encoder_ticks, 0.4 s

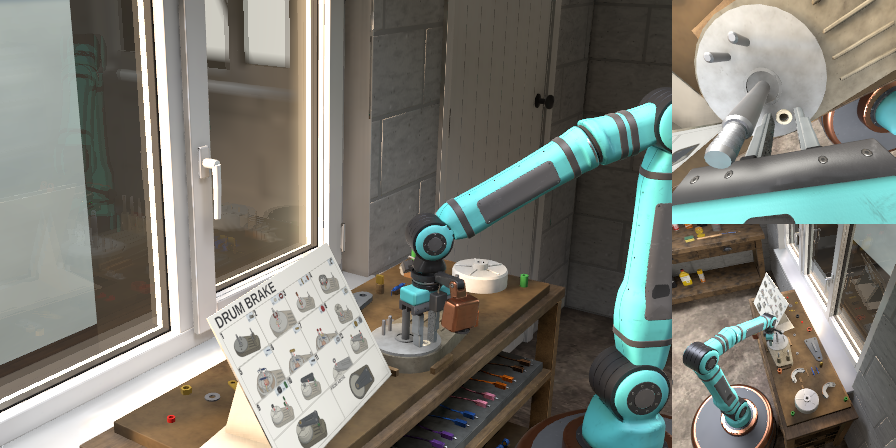R joints -44 -7 126 0 61 -118, 400 334 783, -1 0 -100, -31 -95 0, 29. Base. Camera -383 1784 1564, 54 -78 -31, -82 -57 1
1543,1970,3483,2052,2740,706,29,0,0,2048

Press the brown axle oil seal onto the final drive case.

1544,1963,3469,2053,2760,705,30,0,0,2048
